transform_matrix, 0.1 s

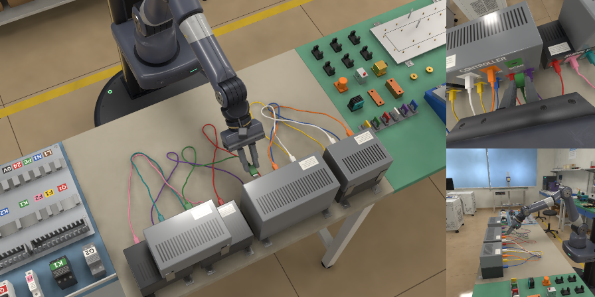R 697 20 123, 63 -2 -77, -1 -100 2, 20. Base. Camera 1267 -398 1503, -42 24 -88, 46 89 2
matrix: 0.773 -0.012 0.634 0.697 0.001 -1.000 -0.021 0.020 0.635 0.017 -0.773 0.123; gripper: 0.020
base: 0.000 0.000 0.000

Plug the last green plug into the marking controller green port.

matrix: 0.771 -0.011 0.637 0.706 0.000 -1.000 -0.017 0.021 0.637 0.013 -0.771 0.125; gripper: 0.000
